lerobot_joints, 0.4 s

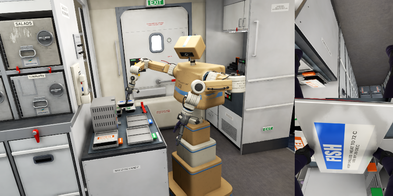R joints 116 52 -116 105 -73 -9 71, 468 -403 138, 36 -14 -92, 35 93 0, 85, tips 0 -52 146, 0 49 147. L joints 119 70 -114 103 -66 6 9, 446 421 153, 37 -17 -91, 42 91 0, 126, tips 0 75 146, 0 -74 147. Torso joints 516. Base. Camera 975 1314 713, -37 -88 -30, -91 41 -8
{"right_j1.pos": 115.7, "right_j2.pos": 52.1, "right_j3.pos": -116.1, "right_j4.pos": 104.9, "right_j5.pos": -72.9, "right_j6.pos": -9.1, "right_j7.pos": 71.4, "right_grip.pos": 67, "right_thumb_x.pos": 0.0, "right_thumb_y.pos": -51.9, "right_thumb_z.pos": 146.3, "right_index_x.pos": 0.0, "right_index_y.pos": 49.3, "right_index_z.pos": 146.8, "left_j1.pos": 118.9, "left_j2.pos": 69.8, "left_j3.pos": -114.3, "left_j4.pos": 102.6, "left_j5.pos": -65.8, "left_j6.pos": 6.1, "left_j7.pos": 9.3, "left_grip.pos": 100, "left_thumb_x.pos": 0.0, "left_thumb_y.pos": 74.6, "left_thumb_z.pos": 146.0, "left_index_x.pos": 0.0, "left_index_y.pos": -74.1, "left_index_z.pos": 146.5, "t1.pos": 516.5, "forward.pos": 0.0, "left.pos": 0.0, "turn_left.pos": 0.0}

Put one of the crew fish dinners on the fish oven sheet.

{"right_j1.pos": 117.4, "right_j2.pos": 36.8, "right_j3.pos": -117.2, "right_j4.pos": 113.8, "right_j5.pos": -72.6, "right_j6.pos": -7.8, "right_j7.pos": 92.6, "right_grip.pos": 55, "right_thumb_x.pos": 0.0, "right_thumb_y.pos": -38.1, "right_thumb_z.pos": 146.1, "right_index_x.pos": 0.0, "right_index_y.pos": 31.1, "right_index_z.pos": 145.8, "left_j1.pos": 118.9, "left_j2.pos": 69.8, "left_j3.pos": -114.3, "left_j4.pos": 102.6, "left_j5.pos": -65.8, "left_j6.pos": 6.1, "left_j7.pos": 9.2, "left_grip.pos": 100, "left_thumb_x.pos": 0.0, "left_thumb_y.pos": 74.6, "left_thumb_z.pos": 146.0, "left_index_x.pos": 0.0, "left_index_y.pos": -74.1, "left_index_z.pos": 146.5, "t1.pos": 516.5, "forward.pos": 0.0, "left.pos": 0.0, "turn_left.pos": 0.0}
